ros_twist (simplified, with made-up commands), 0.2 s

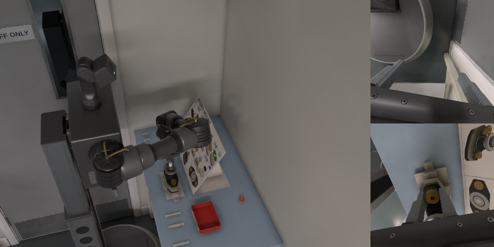R 337 57 943, 0 -1 -100, 100 0 0, 28. L 71 275 587, 9 -1 -100, 21 98 1, 110. Camera 112 -1164 2381, 18 71 -68, 97 -26 -1

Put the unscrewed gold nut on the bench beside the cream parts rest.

right_twist: {linear: {x: 0.000, y: 0.000, z: 0.000}, angular: {x: 0.00, y: 0.00, z: 0.00}}
right_gripper: {position: 0.013}
left_twist: {linear: {x: 0.000, y: 0.000, z: 0.000}, angular: {x: 0.00, y: 0.00, z: 0.00}}
left_gripper: {position: 0.110}
